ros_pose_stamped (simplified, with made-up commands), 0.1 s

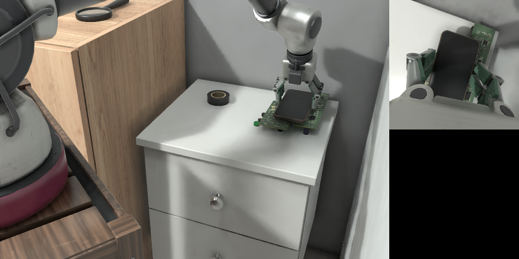R 1058 169 51, 29 19 -94, 55 -83 1, 86. Camera 247 -569 562, 47 73 -50, 84 -54 -1
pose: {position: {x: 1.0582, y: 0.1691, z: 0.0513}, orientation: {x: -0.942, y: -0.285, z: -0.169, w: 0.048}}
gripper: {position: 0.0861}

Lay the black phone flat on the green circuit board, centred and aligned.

pose: {position: {x: 1.0581, y: 0.1689, z: 0.0494}, orientation: {x: -0.942, y: -0.285, z: -0.169, w: 0.048}}
gripper: {position: 0.0764}
